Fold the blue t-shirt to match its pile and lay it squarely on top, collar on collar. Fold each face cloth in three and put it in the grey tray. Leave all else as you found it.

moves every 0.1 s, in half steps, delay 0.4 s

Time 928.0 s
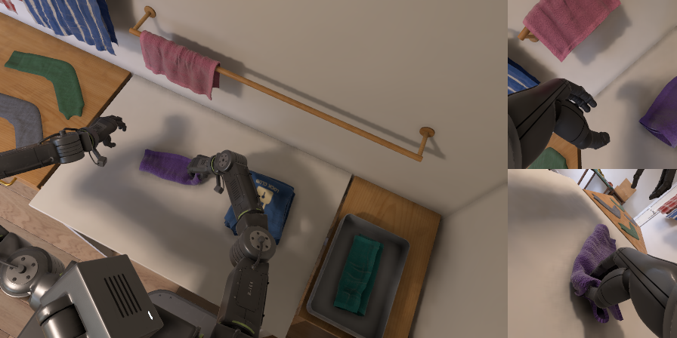C564 R471795382490599503406489533003t513535602i515551605m503550604r489546602l476547592e513734306 L412758397512597523458526413043t513488605i518433605m503432605r489432602l477431592e337704326

R494462497503500508500i502482493
R493458496503500508500
R494458497503502508500m501492497
R493458499502502507500t502525486i497482493r500499500l500499500
R492458500502502507500
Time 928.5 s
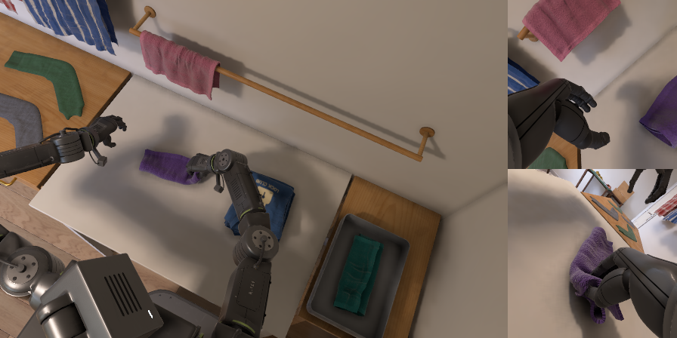C564 R471793382488599504406488533003t513535602i515551605m503551604r489546602l476547592e516733306 L412759398512597523458526413043t513488605i518433605m503432605r489432602l477431592e337704326

R493458499504500507500
R493458499504500507500i496481492m500492497
R493456499504500507500
R493454499503502508500
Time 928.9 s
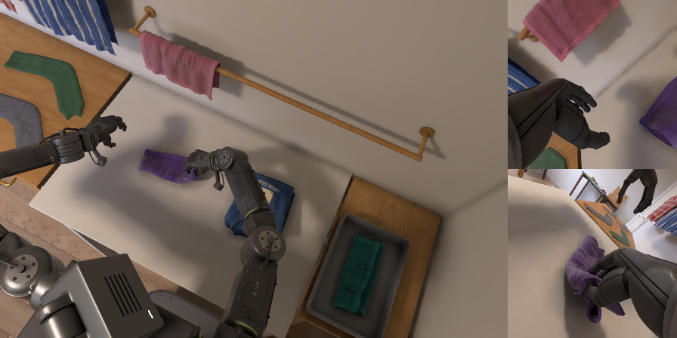C564 R469786383484599506407483533002t516535603i521551605m503550604r489546602l476547592e520731305 L412758398512597523458526413043t513488605i518433605m503432605r489432602l477431592e337704325

R492454500503502508500r500499500
R490454499504504510500e514488500
R489454500504504510500t503525486e513484501
R487452499504506510500
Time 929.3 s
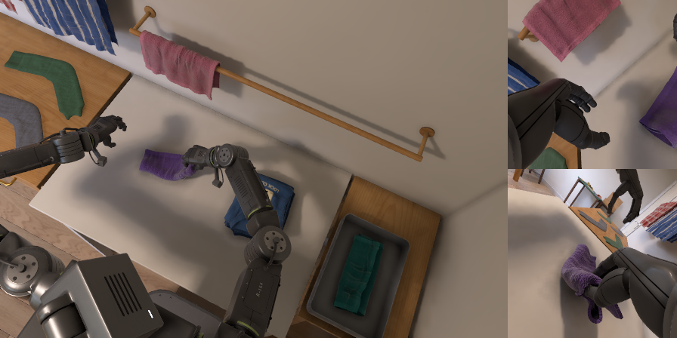C564 R468778383480598508408478533002t514536603i513551605m503548604r489545602l476547592e522730305 L412758398512597523458526413043t513488605i518433605m503432605r489432602l477431592e337704325

R487452499503506511500
R487450499503506511500l501499500
R487452499504506510500
R489450500504506510500t503525486
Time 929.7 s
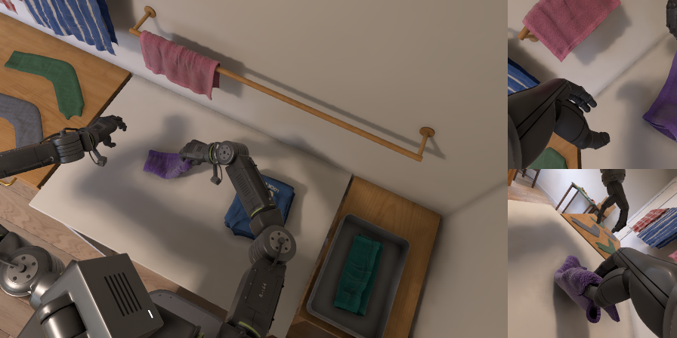C564 R466771384476596510410474534002t514536602i513551605m503548604r489544602l476546592e525728305 L412758398512597523458526413043t513488605i518433605m503432605r489432602l477431592e337704325

R489450500504506510500
R492450500504506510500
R493450499504506510500
R497450497504506510500
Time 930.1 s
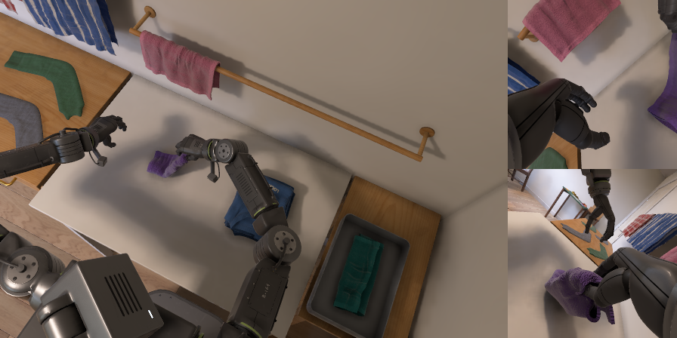C564 R463762384470594513413467537002t513536602i513552605m503548605r489544602l477546592e528726304 L412758398512597523458526413043t513488605i518433605m503432605r489432602l477431592e337704325

R500450494504512510500
R504448493504518507500i503480492e531476491
R508446491504522507500e538468486
R514442488504524507500e539470485
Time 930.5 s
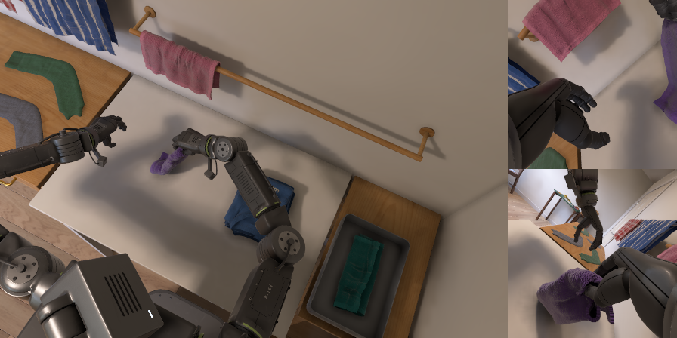C564 R461753385465592517417461539002t513536602i513552605m503549605r489544602l477546592e529724304 L412758398512597523458526413043t513488605i518433605m503432605r489432602l477431592e337704325

R518442487504524507500t504525486
R521442484506524506500
R524444484506524506500
R526446481506524506500
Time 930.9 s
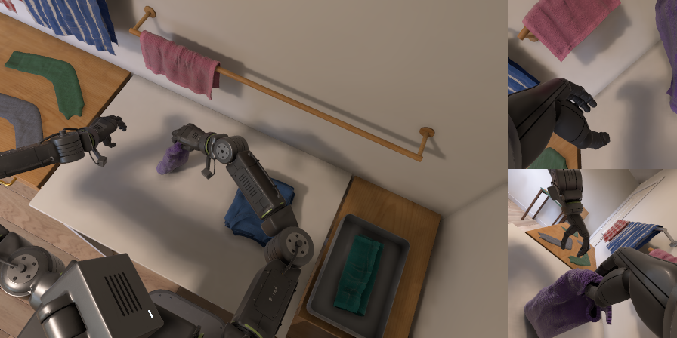C564 R461744385463590523422456545002t513536602i513552605m502549605r489544602l477546592e535720302 L412758398512597523458526413043t513488605i518433605m503432605r489432602l477431592e337704325

R529450478504522507500
R532454478504522507500
R532460478504522507500
R535466478503524506500
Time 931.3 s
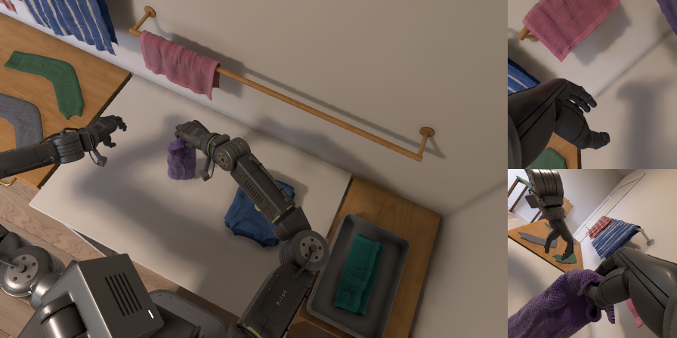C564 R465735383464588531431452555002t513536602i513552605m502549605r489544602l477546592e542714299 L412758398512597523458526413043t513488605i518433605m503432605r489432602l477431592e337704325

R539474477502526504500
R546478472500530503500
R554482466500530500500e533502463
R564482465500532500500
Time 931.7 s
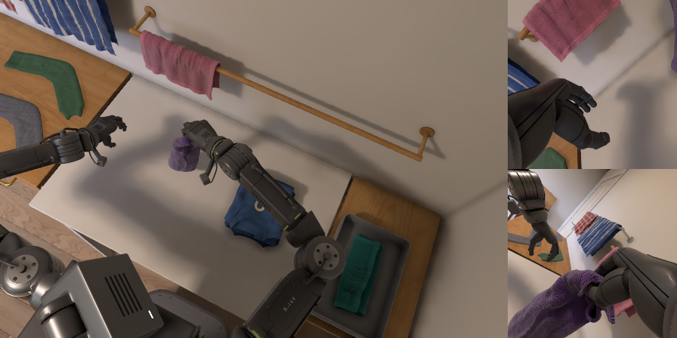C564 R469728381465586537440449561002t512536602i513552606m502550605r489544602l477546592e549708294 L412758398512597523458526413043t513488605i518433605m503432605r489432602l477431592e337704325

R574482460499532499500
R583482454497532500500 L500498497501500501500
R591484451497530500500
R597486449499530499500
